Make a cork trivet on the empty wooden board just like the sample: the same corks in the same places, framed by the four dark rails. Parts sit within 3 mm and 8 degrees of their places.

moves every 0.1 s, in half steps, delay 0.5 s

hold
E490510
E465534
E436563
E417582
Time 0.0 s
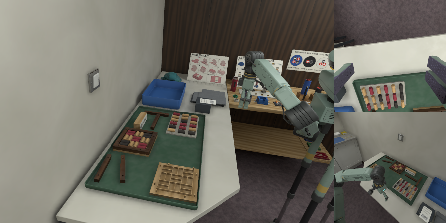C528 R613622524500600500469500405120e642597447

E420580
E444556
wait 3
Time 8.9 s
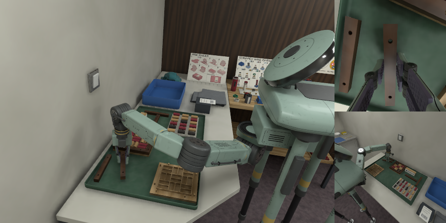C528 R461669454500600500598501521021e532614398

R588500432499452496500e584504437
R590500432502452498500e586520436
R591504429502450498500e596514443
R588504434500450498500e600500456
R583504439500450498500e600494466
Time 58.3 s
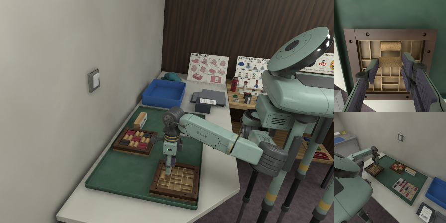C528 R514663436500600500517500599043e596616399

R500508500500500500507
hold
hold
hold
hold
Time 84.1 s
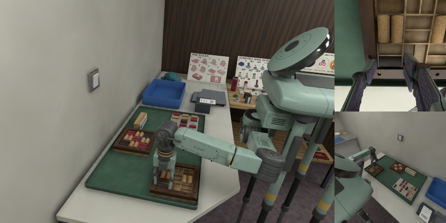C528 R509670421500600500599500483050e595621398

R543500616
R543500614
R543500614
R543500612
R543500616e441500523
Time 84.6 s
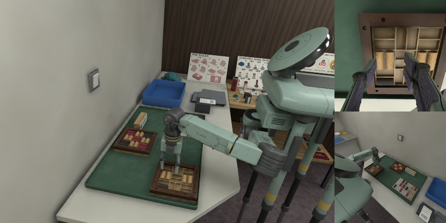C528 R516664441500600500599500483050e595616399

R543500614e432504528
R543502616e428494539
R543500614502502500500e417504547
R541500615e415500556
R541502617e407504570
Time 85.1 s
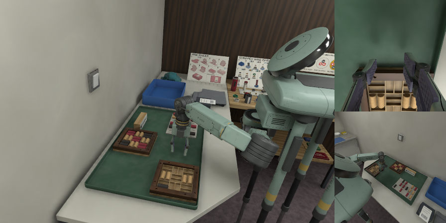C528 R528664472500600499599500483050e588610404

R543500614e411502579
R539502605e418508584
R535502593e427512582
R527504572e449506566
R519506551
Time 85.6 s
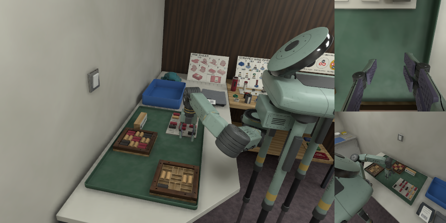C528 R539664503499600499598500482050e568610415

R509504527
hold
hold
hold
hold
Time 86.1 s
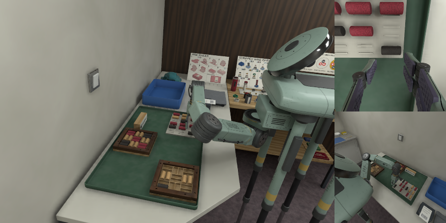C528 R548665527500600499598500482050e547611436

hold
R500516500
R500530502
R500534502
R500528500
R500518500
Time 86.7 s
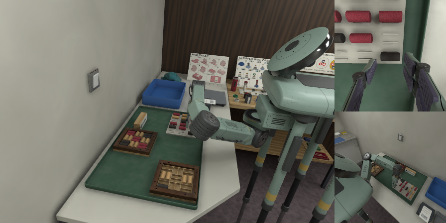C528 R549665529500600500598500482050e546610439

R500508500500500500489
hold
hold
hold
R500484500
